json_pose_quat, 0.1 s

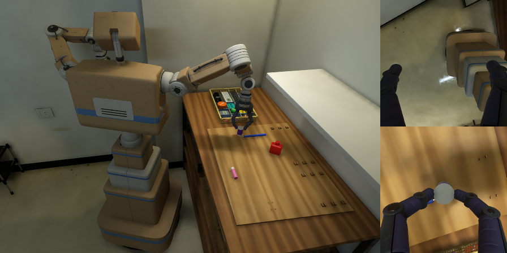R 99 -598 97, -32 1 -95, 4 100 -1, 27, tips 0 -22 146, 0 22 146. L 306 270 165, 0 0 -100, 0 -100 0, 126, tips 0 75 146, 0 -74 147. Base. Camera -973 -532 882, 78 15 -60, 20 -98 1
{"right": {"position": [0.099, -0.598, 0.097], "rotation": [0.164, -0.022, -0.986, 0.000], "gripper": 0.027, "thumb": [0.000, -0.022, 0.146], "index": [0.000, 0.022, 0.146]}, "left": {"position": [0.306, 0.270, 0.165], "rotation": [0.000, -1.000, -0.001, 0.001], "gripper": 0.126, "thumb": [0.000, 0.075, 0.146], "index": [0.000, -0.074, 0.147]}, "base": [0.000, 0.000, 0.000]}

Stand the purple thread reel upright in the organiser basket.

{"right": {"position": [0.148, -0.594, 0.101], "rotation": [0.159, 0.019, -0.987, 0.004], "gripper": 0.012, "thumb": [0.000, -0.013, 0.143], "index": [0.000, 0.009, 0.142]}, "left": {"rotation": [0.000, -1.000, -0.001, 0.002]}}
